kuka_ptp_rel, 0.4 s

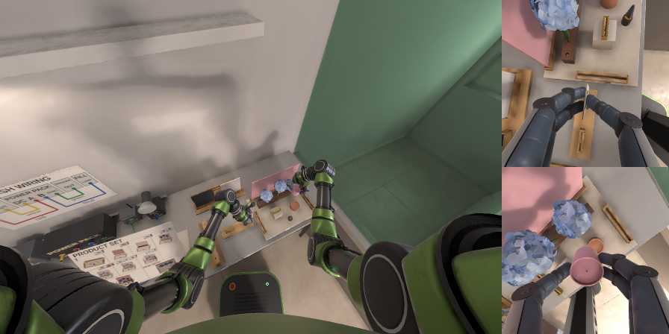R joints 17 13 83 42 -95 91, 557 -290 998, 5 1 -100, -25 -97 -2, 35, tips 0 -26 145, 12 26 146, -12 26 146. L joints -19 4 82 38 -98 33, 452 -17 929, 26 -35 -90, -91 -39 -11, 0, tips 0 7 144, 12 -6 146, -12 -6 146. Torso joints 833. Base. Camera 108 -6 1830, 60 -4 -80, -6 -100 0

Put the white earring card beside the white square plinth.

R: PTP_REL {A1 1.94, A2 1.88, A3 -14.56, A4 -0.16, A5 9.73, A6 -3.62}
R: GRIP(20.8)
L: PTP_REL {A1 -9.14, A2 10.08, A3 -12.02, A4 1.17, A5 7.57, A6 6.17}
